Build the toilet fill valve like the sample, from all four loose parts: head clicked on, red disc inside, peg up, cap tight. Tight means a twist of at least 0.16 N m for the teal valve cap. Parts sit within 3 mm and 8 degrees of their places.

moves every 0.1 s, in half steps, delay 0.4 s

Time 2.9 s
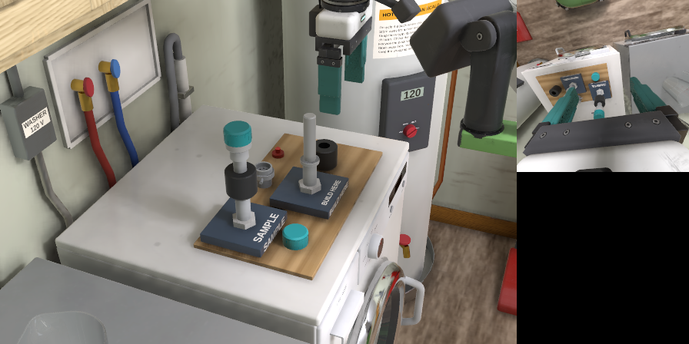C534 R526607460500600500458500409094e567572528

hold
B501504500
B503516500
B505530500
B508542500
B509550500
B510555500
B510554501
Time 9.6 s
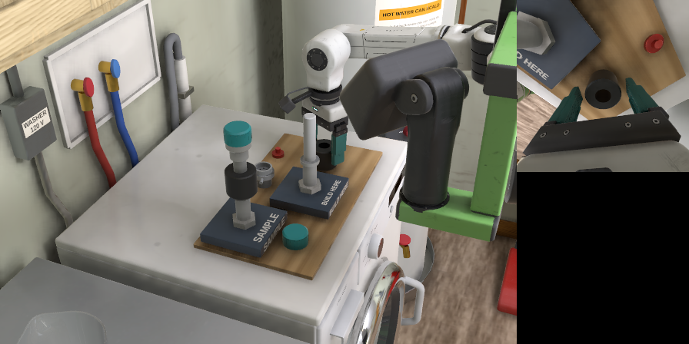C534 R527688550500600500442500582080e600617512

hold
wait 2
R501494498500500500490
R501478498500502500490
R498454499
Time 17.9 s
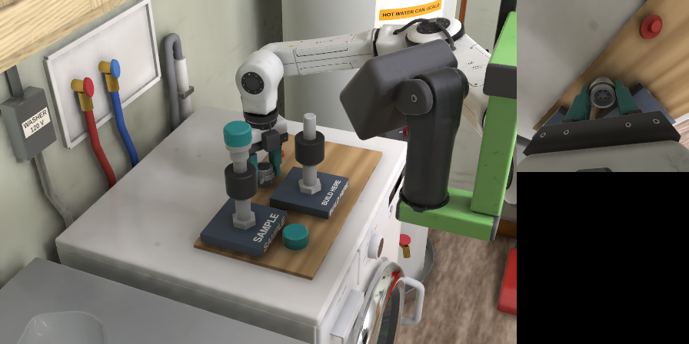C534 R494691534500600500586500551044e572614512

R500422500500416500500
R500410500500402500500
R501406498500396500500
R503404499500394500500
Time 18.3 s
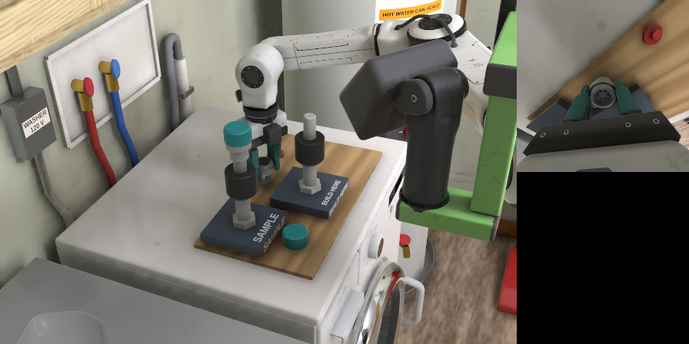C534 R494686533500600500576500565044e573612512

R504404498498392499500
R507404495500392500500
R513406494500392500500
R523410488501392498500
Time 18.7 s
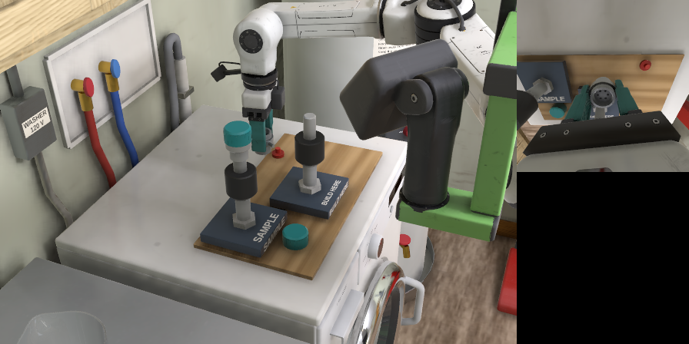C534 R494668533499600500515500599044e574603512

R533418482501392498500
R551434471500394500500
R565454466498394499500
R572476463498400499500
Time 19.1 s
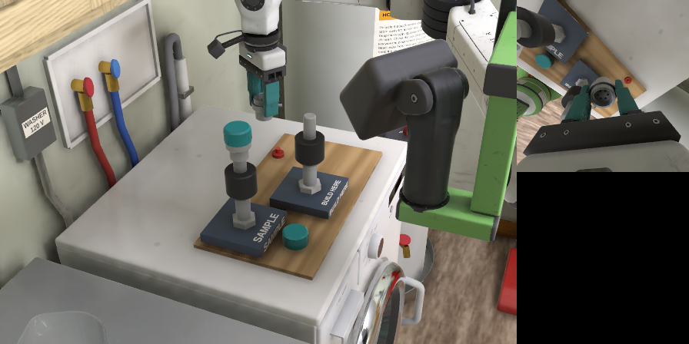C534 R497648532499600500441500581044e576594511

R569496463498410499500
R553510471498428499500
R537516480500448500500
R518514489500470500500
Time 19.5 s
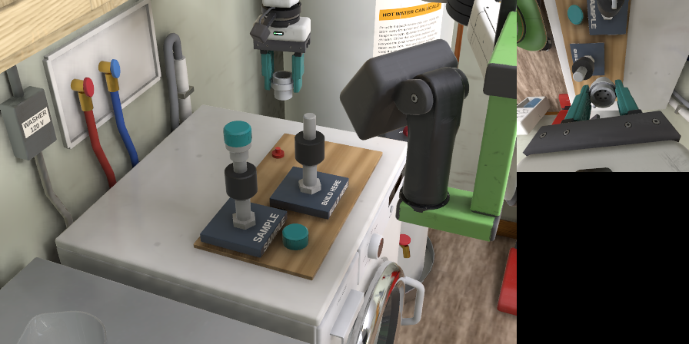C534 R508635526500600500401499517044e586588510

R507508495500486500500
R501504498
hold
hold
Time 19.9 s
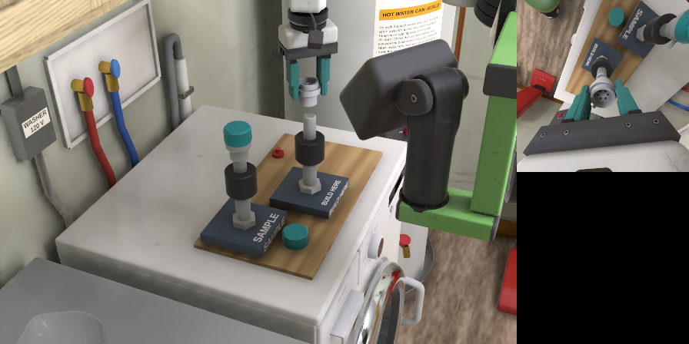C534 R518637521499600500404500471044e598590510

hold
R497508501
R497518501
R497524501
R500522500
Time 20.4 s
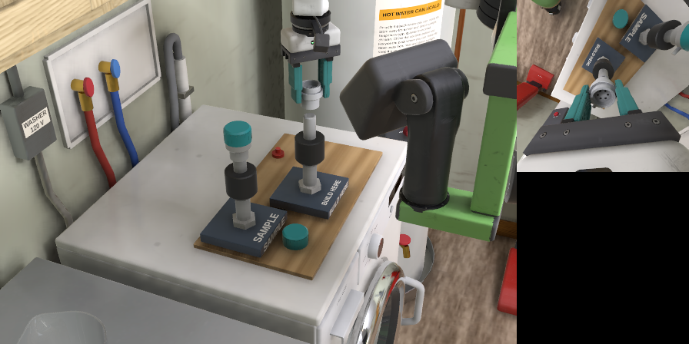C534 R518638520500600500406500467044e599591510

R500518500
R501516498
R501518498
R500522500
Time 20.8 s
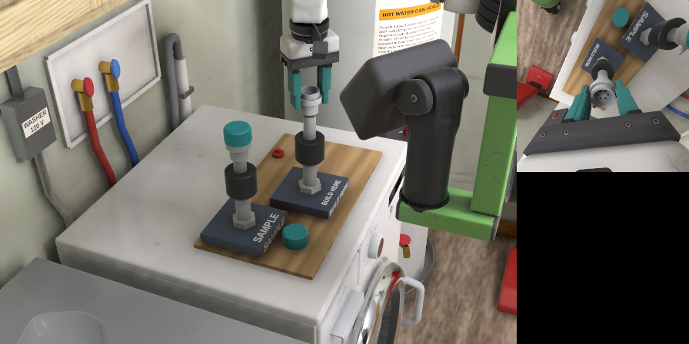C534 R518642521500600500406500467044e599592511

R500524500
R500526500
R500524500500500500500
R500526500
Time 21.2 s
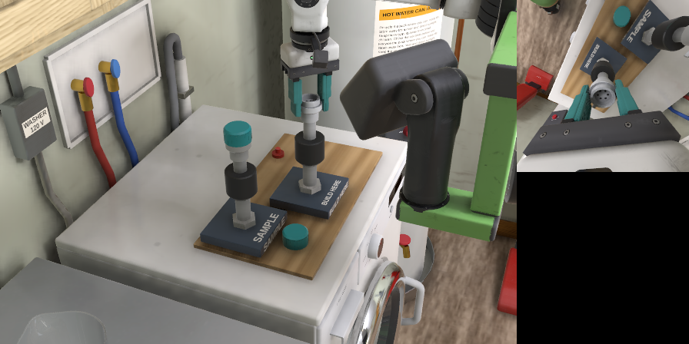C534 R518645520500600500405500467044e600594511

R500524500
R500518500
R500512500
R500504500
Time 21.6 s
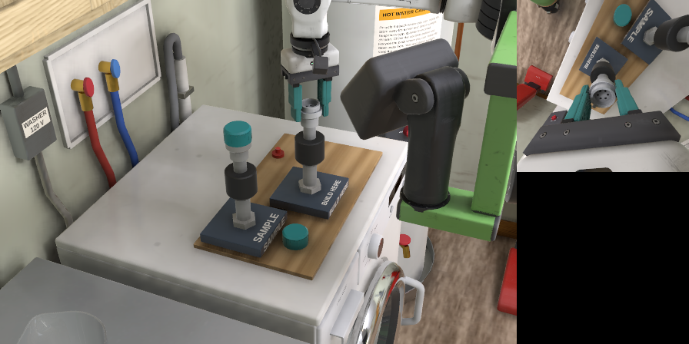C534 R518648520500600500405500467044e600596511

R500498500
R500494500
hold
hold
R500496500500500500514
R500498500
R500500500
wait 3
